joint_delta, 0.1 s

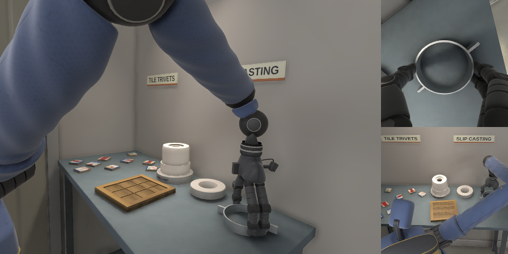R joints 22 129 -35 110 -69 30 -113, 385 -799 27, 0 0 -100, -87 -50 0, 120, tips 0 -73 177, 15 70 179, -15 69 179. Torso joints 380. Base. Camera -226 -849 344, 93 35 -12, 36 -93 5

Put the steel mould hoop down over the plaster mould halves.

R497511515498491515498485t500521501i500484501m500483501 B500500500
